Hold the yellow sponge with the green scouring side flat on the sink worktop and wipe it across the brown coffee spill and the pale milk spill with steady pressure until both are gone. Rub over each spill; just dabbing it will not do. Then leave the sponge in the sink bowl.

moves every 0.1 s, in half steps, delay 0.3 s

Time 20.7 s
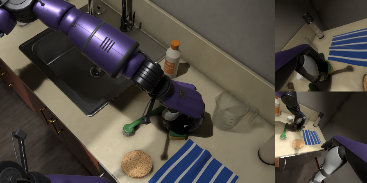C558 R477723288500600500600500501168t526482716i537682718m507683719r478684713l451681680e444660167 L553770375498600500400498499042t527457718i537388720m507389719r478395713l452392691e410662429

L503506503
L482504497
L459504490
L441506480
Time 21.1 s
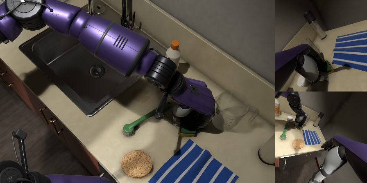C558 R477723288500600500600500501168t526482716i537682718m507683719r478684713l451681680e444660167 L561770379497600499400497499042t527457718i537388720m507389719r478395713l452392691e415665424

L432506476e491504511
L434506477
L447508482
L465508490
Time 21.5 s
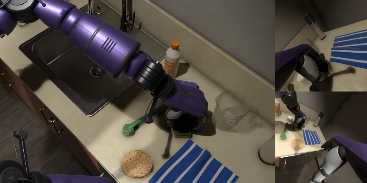C558 R477723288500600500600500501168t526482716i537682718m507683719r478684713l451681680e444660167 L553769376502600500400502498041t527455718i537387720m507388720r478394713l452392691e410661429

L489506500
L511506509
L534508516
L551506523
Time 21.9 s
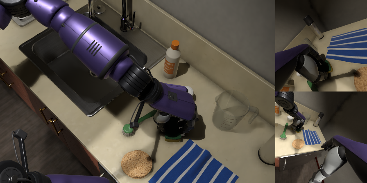C558 R477723288500600500600500501168t526482716i537682718m507683719r478684713l451681680e444660167 L545769372503600500400503499041t527455718i537387720m507388720r478394713l452392691e405660433

L559504524
L558504526
L545504521
L529504514
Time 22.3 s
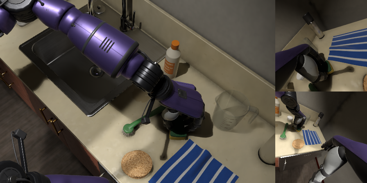C558 R477723288500600500600500501168t526482716i537682718m507683719r478684713l451681680e444660167 L553770376498600500400498499042t527456718i537388720m507389719r478395713l452392691e410661429

L514504508
hold
hold
hold
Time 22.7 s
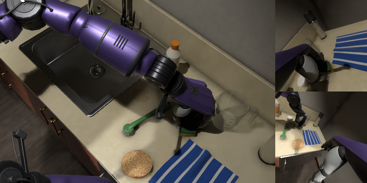C558 R477723288500600500600500501168t526482716i537682718m507683719r478684713l451681680e444660167 L562770379497600499400497499042t527456718i537388720m507389719r478395713l452392691e415665424

L497482503
L494456504
L483430510e504498495
L465418516
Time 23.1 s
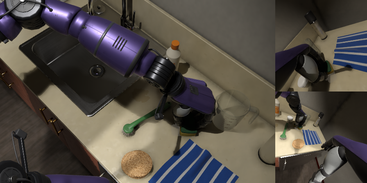C558 R477723288500600500600500501168t526482716i537682718m507683719r478684713l451681680e444660167 L562769379499600500400499499042t527456718i537388720m507389719r478395713l452392691e415664424

L441434532
L419462549
L405488558
L401498561
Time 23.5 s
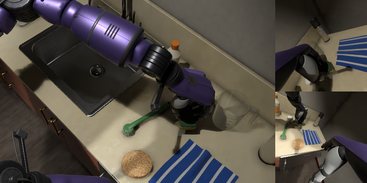C558 R477723288500600500600500501168t526482716i537682718m507683719r478684713l451681680e444660167 L558755382502600500400502499041t527456718i537388720m507389720r478395713l452392691e410660428

L399502560e448524548
L399500560e447528545
L399502562e446528541
L399504562e449528535
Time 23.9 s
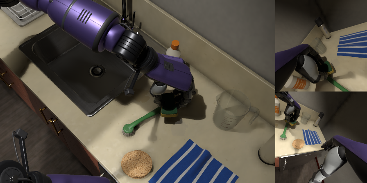C558 R477723288500600500600500501168t526482716i537682718m507683719r478684713l451681680e444660167 L538752393504600500400504499041t527456718i537388720m507389720r478395713l452392691e391658444

L399504560e448532533
L399502560
L399502560
L399504560
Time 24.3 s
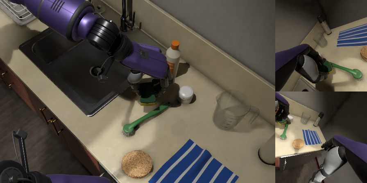C558 R477723288500600500600500501168t526482716i537682718m507683719r478684713l451681680e444660167 L518752405505600500400505498041t527456718i537388720m507389720r478395713l452392691e370665458

L399504560
L399504560
L400504558
L400506558
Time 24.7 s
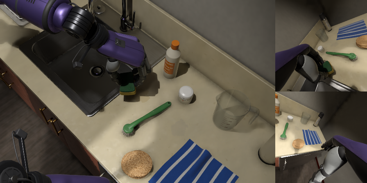C558 R477723288500600500600500501168t526482716i537682718m507683719r478684713l451681680e444660167 L497752418505600500400505498041t527456718i537388720m507389720r478395713l452392691e347679468

L401516557
L404530554e456550497
L416554547e457536495
L429574540
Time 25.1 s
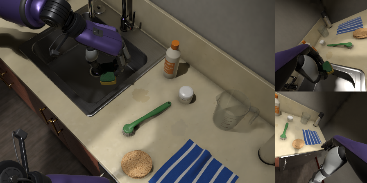C558 R477723288500600500600500501168t526482716i537682718m507683719r478684713l451681680e444660167 L476752430505600500400505498041t527456718i537388720m507389720r478395713l452392691e326702472

L449594529
L466604519
L481612509
L490610502e510480506
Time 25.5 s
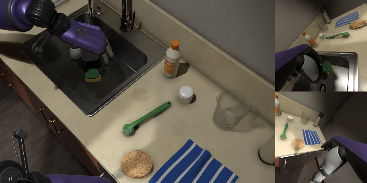C558 R477723288500600500600500501168t526482716i537682718m507683719r478684713l451681680e444660167 L460764440504600500400504498041t527456718i537388720m507389720r478395713l452392691e308722469

L494610500e514476508
L494608500e518478508
L496592500e518482508
L496574500e523484507
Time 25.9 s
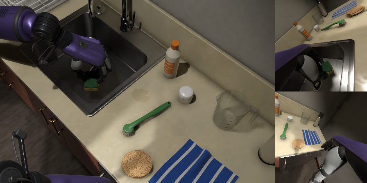C558 R477723288500600500600500501168t526482716i537682718m507683719r478684713l451681680e444660167 L457788442499600500400499499041t527456718i537388720m507389720r478395713l452392691e302727467

L496552500e523484507
L494536500e523484507
L496516500
hold
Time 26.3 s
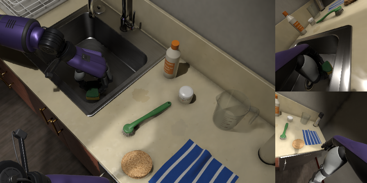C558 R477723288500600500600500501168t526482716i537682718m507683719r478684713l451681680e444660167 L456807442498600500400498499041t527456718i537388720m507389720r478395713l452392691e302726467

L496500498
hold
hold
Lt499498499i500498500m500497500r500494500l499494500
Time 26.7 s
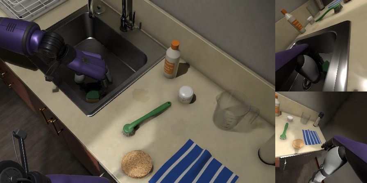C558 R477723288500600500600500501168t526482716i537682718m507683719r478684713l451681680e444660167 L456811442500600500400500499041t527456718i537388720m507389720r478395713l452392691e301727466

Lt499505499i500489500m500488500r500486500l500484501
Lt499510499i500484499m500483499r500478500l501483501
Lt500508499i499486499m500486499r500481500l501483500
Lt500506500m500492500l500488499
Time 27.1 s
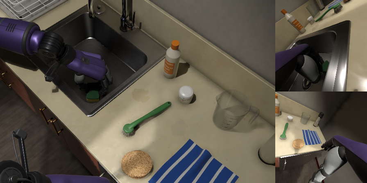C558 R477723288500600500600500501168t526482716i537682718m507683719r478684713l451681680e444660167 L456811442500600500400500499046t527457718i537385720m507386720r478391713l451388691e301727466

Lt500502500i500498500m500498500
hold
L498494499t500503500i500497500m500497500r500497500l500496500
L498476499t500511500i500489500m500489500r500488500l500490500
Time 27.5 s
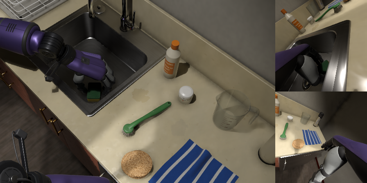C558 R477723288500600500600500501168t526482716i537682718m507683719r478684713l451681680e444660167 L456811442500600500400500499071t526467717i536369719m507369719r478369713l452367691e301727466

L498454499t500514500i500486500m500486500r500486500l501491500
L499424497l500492500
L498402495l500494500e535466514
L499390497e543458518
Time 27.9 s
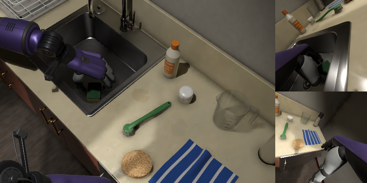C558 R477723288500600500600500501168t526482716i537682718m507683719r478684713l451681680e444660167 L456808442500600500400500499086t526474718i537362719m507362719r478361713l452358691e301728466

L500388496e548454520
L501388498e554452520
L499386497e556450521
L491388490e554446520
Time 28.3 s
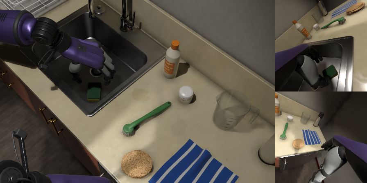C558 R477723288500600500600500501168t526482716i537682718m507683719r478684713l451681680e444660167 L456788442502600500400502498100t526481717i537355719m507355719r478354713l452351691e300728466

L484390481
L474396470
L464406461
L465426464
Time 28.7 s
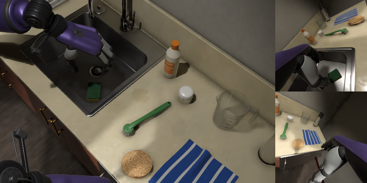C558 R477723288500600500600500501168t526482716i537682718m507683719r478684713l451681680e444660167 L455767441502600500400502498100t526481717i537355719m507355719r478354713l452350691e303726467

L475448472
L486472486
hold
L496498498
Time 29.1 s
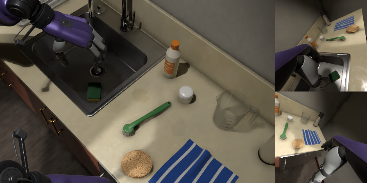C558 R477723288500600500600500501168t526482716i537682718m507683719r478684713l451681680e444660167 L449746434502600501400502498100t526481717i537355719m507355719r478354713l452350691e306725467

hold
hold
hold
L496496498
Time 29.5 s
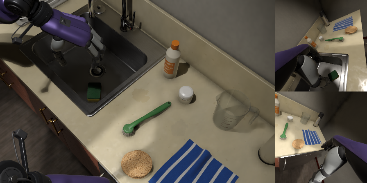C558 R477723288500600500600500501168t526482716i537682718m507683719r478684713l451681680e444660167 L448744433500600500400500499100t526481717i537355719m507355719r478354713l452350691e308724468

L496494498
hold
hold
hold
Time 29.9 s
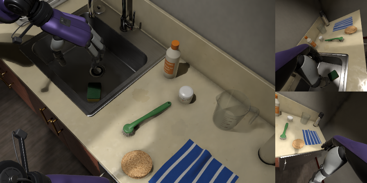C558 R477723288500600500600500501168t526482716i537682718m507683719r478684713l451681680e444660167 L447744433500600500400500499100t526481717i537355719m507355719r478354713l452350691e308723468

hold
hold
hold
hold
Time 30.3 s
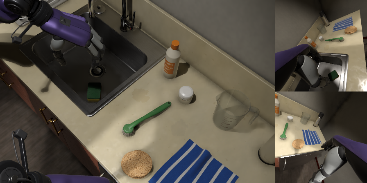C558 R477723288500600500600500501168t526482716i537682718m507683719r478684713l451681680e444660167 L447744433500600500400500499100t526481717i537355719m507355719r478354713l452350691e308723468

hold
hold
hold
hold
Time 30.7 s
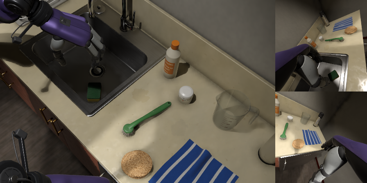C558 R477723288500600500600500501168t526482716i537682718m507683719r478684713l451681680e444660167 L447744433500600500400500499100t526481717i537355719m507355719r478354713l452350691e308723468

hold
hold
hold
hold
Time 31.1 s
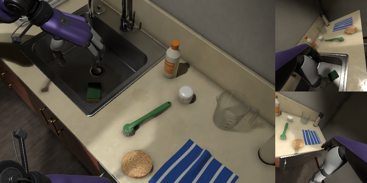C558 R477723288500600500600500501168t526482716i537682718m507683719r478684713l451681680e444660167 L447744433500600500400500499100t526481717i537355719m507355719r478354713l452350691e308723468

hold
hold
